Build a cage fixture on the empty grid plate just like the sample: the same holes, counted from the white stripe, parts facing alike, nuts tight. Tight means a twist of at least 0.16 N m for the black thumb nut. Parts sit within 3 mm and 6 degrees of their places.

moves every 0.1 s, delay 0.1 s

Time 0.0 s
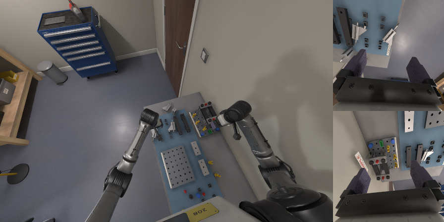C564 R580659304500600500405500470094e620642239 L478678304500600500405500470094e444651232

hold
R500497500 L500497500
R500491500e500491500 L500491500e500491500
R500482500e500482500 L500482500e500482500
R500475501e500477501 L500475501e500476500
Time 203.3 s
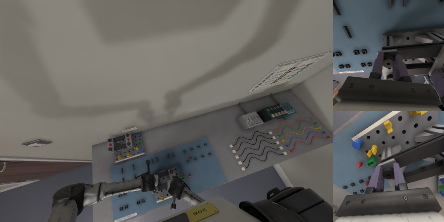C564 R507722223500600499400500509025e577653187 L469722230500600500599500490024e396643218

R501501501500555500500e466483463 L500500500500555500500
R501501501500552500500 L500500500500551500500
R501501500501534500500 L500500500500533500500
R501501500
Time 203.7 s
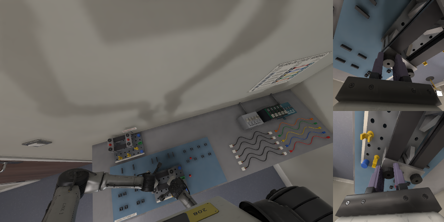C564 R507722223500600499434500575025e563646171 L469722230500600500566500425024e398637233

hold
hold
R501501501500496499510 L500500500499496500510
R501501501500490499506 L500500500500491500507
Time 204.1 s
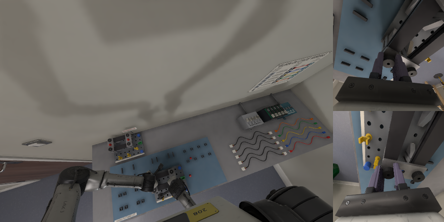C564 R508722223500600500437500578025e561644169 L469722230500600500563500423024e398636235

R501501501500480500500e517509514 L500500500500481500500
R500500500500469500500 L500500500500470500500
R500499500500458500500 L501500500500458500500
R499500499499450500500e531516536 L500500500500450500500
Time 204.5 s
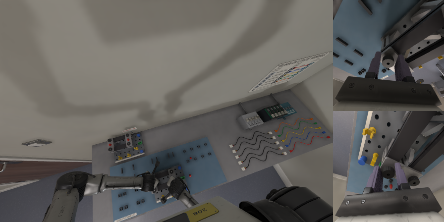C564 R508722223500600500415500553031e566647174 L469722230500600500585500447032e397638230

R500500500499446500500 L500500500500446500500
R501500501500445500500 L500500501500445500500
R500500500500445500500 L500500500500445500500
R500500500499445500500 L500500499500445500500
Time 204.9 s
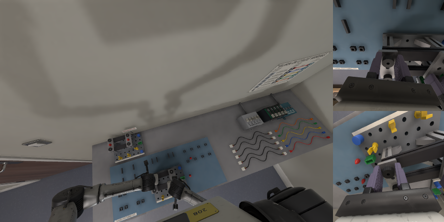C564 R508722223500600500402500478031e578653189 L469722230500600499598500522031e395643216

R500500500499445500500e517510548 L500500500500445501500
R500500500499445500500 L500500500500445501500
R501501500500445500500 L501501500500445500500
R499500500499445501500 L500500500501445500500
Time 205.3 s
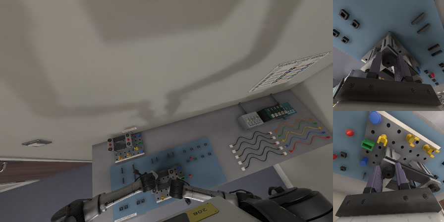C564 R508722223501600500447500415031e586657208 L469721230500600499553501585031e398648202

R499500500499445500500 L500500500500445501500
R500500501500445500500 L500500500500445500500
R500500500500445500500 L500500500500445500500
R500500500499445500500 L500500500500445501500
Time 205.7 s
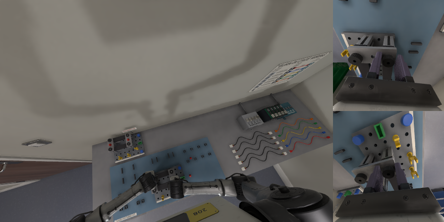C564 R508722223500600501524500403031e587658226 L469722230501600500476501597031e403652188

R500500500499445500500 L501500500500445501500
R500500501499445500500 L500501500500445500500
R500500500499445500500e487495542 L500500500500445500500e525505472
R499500500500446500500 L500500500500446500500
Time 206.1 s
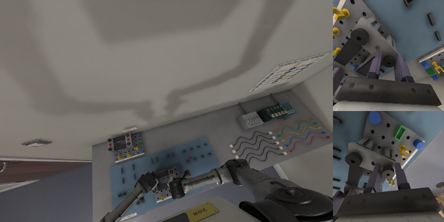C564 R508722223501600500586499449031e585658243 L469722230501600499414501551031e413655175

R500500501500445501500 L501500501500446501500
R500500499499448500469 L500500499500448501469
R500500500499464500500 L500500500500463501500
R499500500500484500500
